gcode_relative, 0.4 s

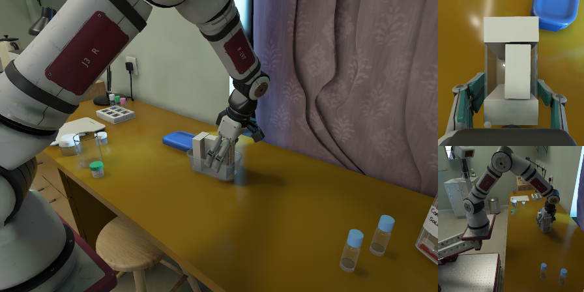R 838 -28 55, -6 34 -94, 98 19 0, 89. Camera 303 -481 455, 67 58 -46, 65 -76 -1

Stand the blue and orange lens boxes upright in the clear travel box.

G91 G1 X-12.0 Y-26.9 Z0.0 A0.0 B0.0 C-6.4 S84.7
